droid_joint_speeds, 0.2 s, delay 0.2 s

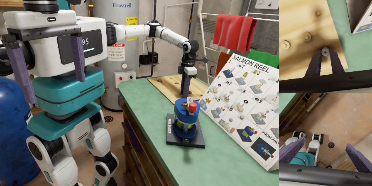R joints -7 136 40 121 -37 86 -131, 297 -226 290, 0 0 -100, 0 -100 0, 128. L joints 95 75 -103 102 -91 81 67, 422 418 25, 0 0 -100, 63 -77 0, 23. Torso joints 381. Base. Camera 670 -462 476, -46 76 -45, 85 52 1

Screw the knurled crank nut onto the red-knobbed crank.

[0.00, 0.00, 0.00, 0.00, 0.00, 0.00, 0.00, 0.00, 0.24, -0.10, 0.25, 0.05, 0.18, 0.43, 0.34, 0.92, 0.000, 0.000, 0.000, 0.00]
